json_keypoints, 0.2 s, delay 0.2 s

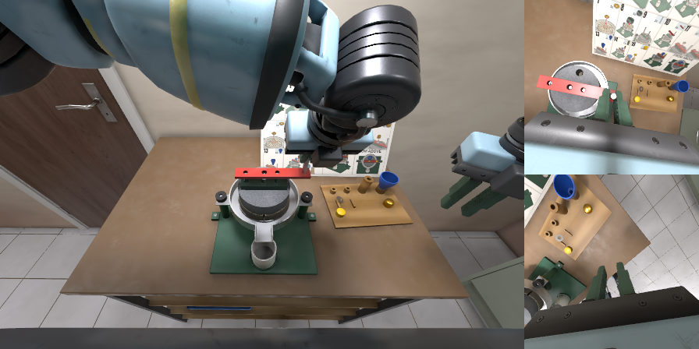R 367 -344 203, 0 -1 -100, -53 -85 1, 20. L 455 -90 236, 49 0 -87, 0 -100 0, 9. Base. Head 0 47. Camera 182 0 478, 68 0 -73, 0 -100 0
{"right": {"points": [366.5, -342.4, 322.7, 377.4, -326.9, 202.5, 356.6, -360.6, 202.8]}, "left": {"points": [397.0, -90.2, 341.2, 455.4, -104.2, 236.3, 455.3, -75.0, 236.4]}, "base": [0.0, 0.0, 0.000], "head": [0.000, 0.819]}

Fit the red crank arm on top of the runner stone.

{"right": {"points": [366.2, -342.5, 322.9, 377.2, -327.1, 202.7, 356.3, -360.8, 203.0]}, "left": {"points": [396.2, -90.7, 331.8, 454.7, -99.7, 226.9, 454.7, -79.7, 227.1]}, "head": [-0.001, 0.816]}
